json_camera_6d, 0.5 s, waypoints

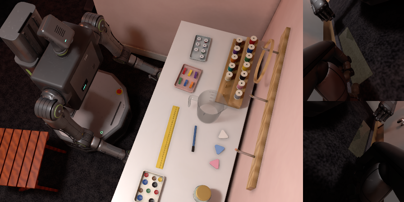R -73 363 2207, 24 45 86, 33 -87 36, 0, tips 20 27 128, 23 39 94, 7 52 89, -12 48 79, -25 46 71. L 66 -2 2357, 24 45 86, 34 -87 36, 0, tips 20 -28 128, 24 -39 94, 7 -52 88, -12 -48 79, -26 -46 71. Camera 2208, -5 -40 -92
{"right": {"position": [-0.073, 0.363, 2.207], "rotation": [-0.911, -0.199, 0.360, 0.333, -0.870, 0.362], "gripper": 0.000, "thumb": [0.020, 0.027, 0.128], "index": [0.023, 0.039, 0.094], "middle": [0.007, 0.052, 0.089], "ring": [-0.012, 0.048, 0.079], "little": [-0.025, 0.046, 0.071]}, "left": {"position": [0.066, -0.002, 2.357], "rotation": [-0.911, -0.206, 0.358, 0.338, -0.869, 0.362], "gripper": 0.000, "thumb": [0.020, -0.028, 0.128], "index": [0.024, -0.039, 0.094], "middle": [0.007, -0.052, 0.088], "ring": [-0.012, -0.048, 0.079], "little": [-0.026, -0.046, 0.071]}}

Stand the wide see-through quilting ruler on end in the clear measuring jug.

{"right": {"position": [-0.062, 0.371, 2.247], "rotation": [-0.911, -0.196, 0.363, 0.332, -0.871, 0.362], "gripper": 0.000, "thumb": [0.020, 0.028, 0.128], "index": [0.023, 0.038, 0.094], "middle": [0.007, 0.052, 0.089], "ring": [-0.012, 0.048, 0.079], "little": [-0.025, 0.046, 0.071]}, "left": {"position": [0.069, 0.027, 2.390], "rotation": [-0.910, -0.202, 0.363, 0.338, -0.867, 0.365], "gripper": 0.000, "thumb": [0.020, -0.029, 0.128], "index": [0.024, -0.039, 0.094], "middle": [0.007, -0.052, 0.089], "ring": [-0.012, -0.048, 0.079], "little": [-0.025, -0.046, 0.070]}}
